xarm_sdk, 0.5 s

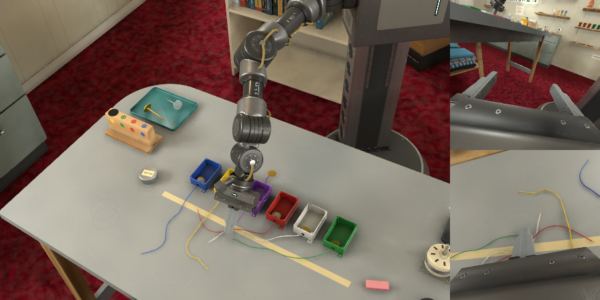R 715 -643 882, 52 -32 -79, -54 -84 -1, 0. L 474 137 744, -14 -98 -13, -99 14 -3, 110. Camera 1514 -609 2062, -68 -2 -73, 7 99 -8
right.set_servo_cartesian([714.7, -642.9, 882.3, -179.1, -37.7, -33.4])
right.set_gripper_position(0)
left.set_servo_cartesian([473.7, 137.5, 744.4, -167.0, -82.6, -111.0])
left.set_gripper_position(850)

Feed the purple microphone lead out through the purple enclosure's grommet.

right.set_servo_cartesian([727.1, -651.6, 884.7, -179.3, -40.7, -33.3])
left.set_servo_cartesian([473.8, 137.4, 744.4, -167.0, -82.6, -111.0])
